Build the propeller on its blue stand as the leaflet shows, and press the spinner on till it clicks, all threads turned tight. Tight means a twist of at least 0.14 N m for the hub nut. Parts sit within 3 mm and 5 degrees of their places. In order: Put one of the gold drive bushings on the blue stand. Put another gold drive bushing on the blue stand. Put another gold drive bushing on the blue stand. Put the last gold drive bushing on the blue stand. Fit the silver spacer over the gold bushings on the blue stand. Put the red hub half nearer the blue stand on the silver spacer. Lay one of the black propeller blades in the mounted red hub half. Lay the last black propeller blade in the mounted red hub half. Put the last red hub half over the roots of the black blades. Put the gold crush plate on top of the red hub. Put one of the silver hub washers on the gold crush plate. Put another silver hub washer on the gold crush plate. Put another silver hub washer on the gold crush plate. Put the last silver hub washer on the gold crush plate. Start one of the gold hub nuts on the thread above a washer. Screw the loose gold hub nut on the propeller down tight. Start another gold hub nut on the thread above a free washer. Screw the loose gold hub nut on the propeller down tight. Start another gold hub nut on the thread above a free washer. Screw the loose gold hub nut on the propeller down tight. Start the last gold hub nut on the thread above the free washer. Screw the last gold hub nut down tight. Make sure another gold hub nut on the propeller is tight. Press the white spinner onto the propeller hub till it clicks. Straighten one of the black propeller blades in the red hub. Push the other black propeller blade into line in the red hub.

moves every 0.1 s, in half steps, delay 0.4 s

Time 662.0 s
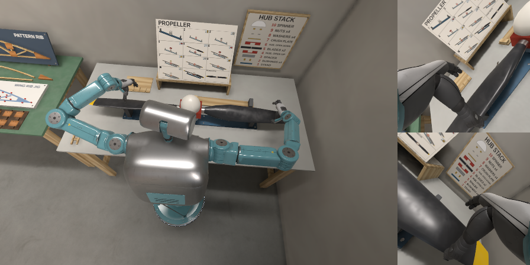C562 R637756426502596529508471595096t515480618i521613620m504614621e607700326 L406726440500600500468500405096t515520618i521386620m504386621e342696373

R500508508
R501500510
R501498510
hold
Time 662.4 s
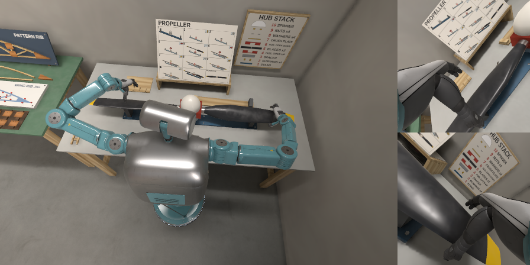C562 R637765427503596529508471595096t515480618i521613620m504614621e607703328 L406726440500600500468500405096t515520618i521386620m504386621e342696373

hold
hold
R501498504
R500498506
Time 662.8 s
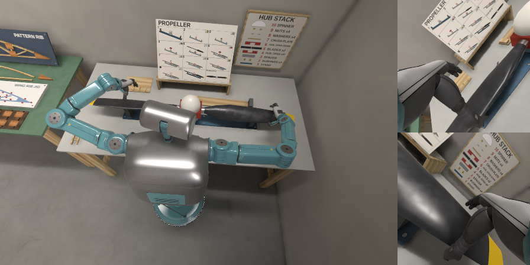C562 R637766429503596529508471595096t515480618i521613620m504614621e607704330 L406726440500600500468500405096t515520618i521386620m504386621e342696373

R500498508
R500498508
Rt501501501
Rt501502501
hold
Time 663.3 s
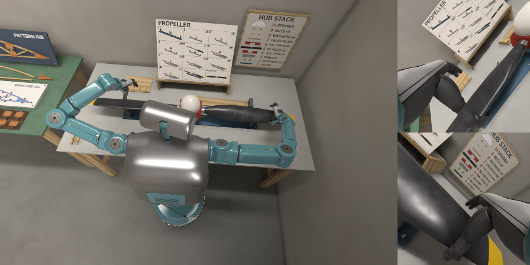C562 R637766429503596529508471595096t515480618i521613620m504614621e608704331 L406726440500600500468500405096t515520618i521386620m504386621e342696373

Rt500504501
hold
R500498506
R500498508
R499496511
R499496511t500503502
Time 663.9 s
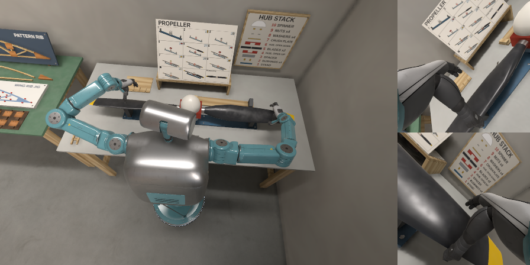C562 R637766430503596529508471595096t515479618i521613620m504614621e608704331 L406726440500600500467500405096t515520618i521386620m504386621e342696373

hold
hold
hold
Rt501505502
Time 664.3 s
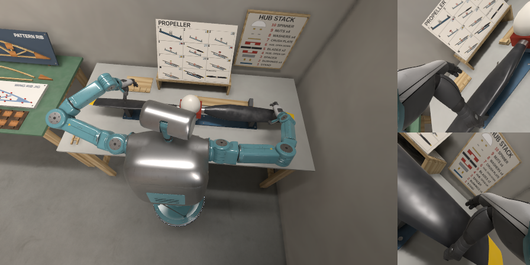C562 R637765431503596529508471595096t515480618i521613620m504614621e608705332 L406726440500600500467500405096t515520618i521386620m504386621e342696373

R499500504
Rt502506502
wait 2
Rt501506502
hold
R498500499
R497500490
R498486488
R500462494
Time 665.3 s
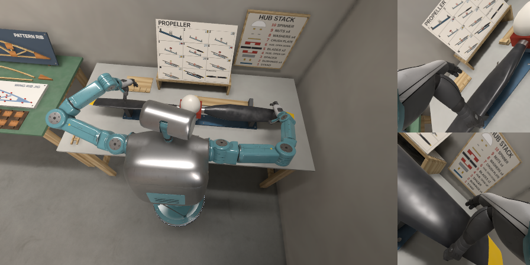C562 R637765432503596528508471595096t515479618i521613620m504614621e608705333 L406726440500600500467500405096t515520618i521386620m504386621e342696373

R499440498t501500500
R500428500t500497499
R494428500t499496499
R485436500500498500500
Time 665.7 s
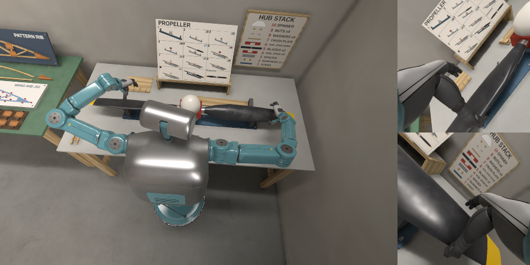C562 R637764430503596529508471595096t516484620i521613620m504614621e608704331 L406726440500600500468500405096t515520618i521386620m504386621e342696373

R458446500498496501500t499498499
R425452502494494502500
R398456502490492501500 L500500500
R382462502488488502500
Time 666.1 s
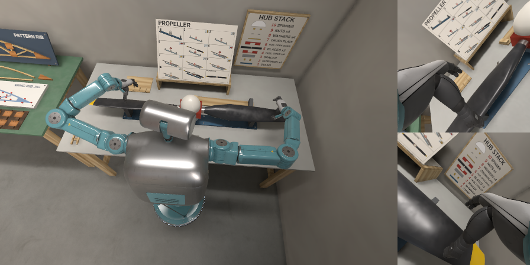C562 R636748430503596529508471595096t516482619i521613620m504614621e607701328 L406726440500600500468500405096t515520618i521386620m504386621e342696373

R375468502486486502500
R373472503485486500500
R371476503485486500500
R371478501484486501500
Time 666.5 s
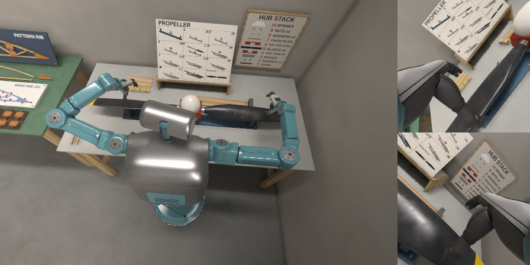C562 R622739430502597525504475597096t515480619i521613620m504614621e606697324 L406726440500600500468500405096t515520618i521386620m504386621e342696373

R371478501484486501500
R371478503485486500500
R377480502487488500500
R385484501489490499500e487534602
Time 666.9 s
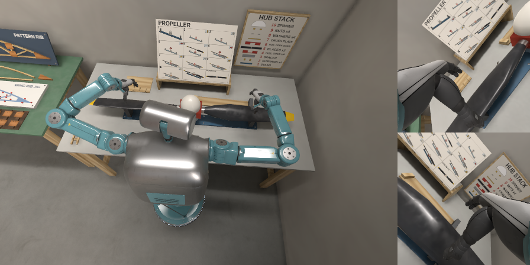C562 R591732430500599513493487599096t515480619i521613620m504614621e607698328 L406726440500600500468500405096t515520618i521386620m504386621e342695373

R404486502494494500500 Le501492496
R429488501496496499500
R458494498
R481500499498498501500
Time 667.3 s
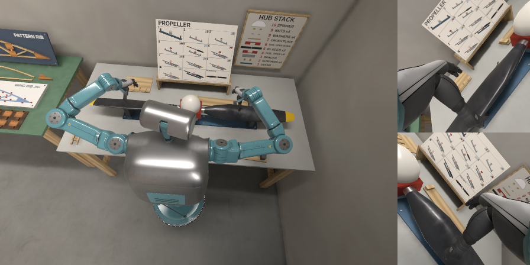C562 R564728429500600503484497599096t515480619i521613620m504614621e607707346 L406726440500600500468500405096t515520618i521386620m504386621e342695373

hold
hold
hold
hold
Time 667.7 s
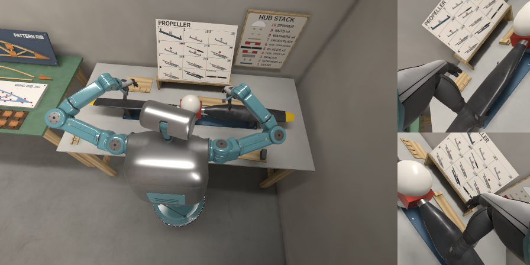C562 R551726429501600501482499598096t515480619i521613620m504614621e604710361 L406726440500600500467500405096t515520618i521386620m504386621e342694373

hold
hold
hold
hold
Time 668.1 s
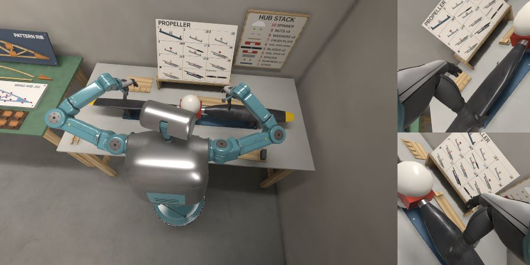C562 R551726429500600500481500598096t515480619i521613620m504614621e604710361 L406726440500600500467500405096t515520618i521386620m504386621e342694373

hold
hold
hold
hold
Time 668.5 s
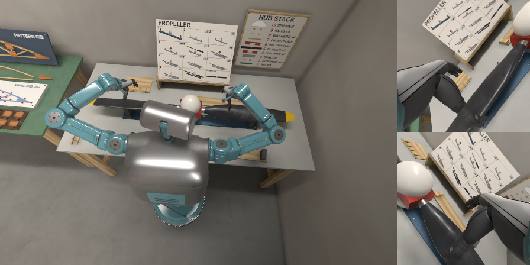C562 R551726429500600500481500598096t515480619i521613620m504614621e604710361 L406726440500600500468500405096t515520618i521386620m504386621e342694373

done
